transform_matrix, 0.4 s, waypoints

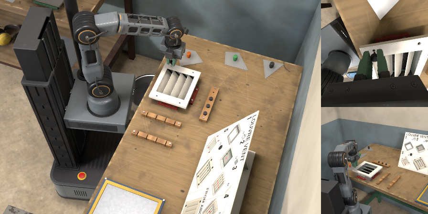R 364 97 84, 0 -1 -100, 97 -26 0, 14. Base. Camera 433 -1068 1386, -6 57 -82, 99 11 1
matrix: 0.262 0.965 -0.003 0.364 0.965 -0.262 -0.006 0.097 -0.006 -0.001 -1.000 0.084; gripper: 0.014
base: 0.000 0.000 0.000

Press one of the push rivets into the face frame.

matrix: 0.262 0.965 -0.003 0.363 0.965 -0.262 -0.006 0.097 -0.006 -0.002 -1.000 0.072; gripper: 0.000
base: 0.000 0.000 0.001
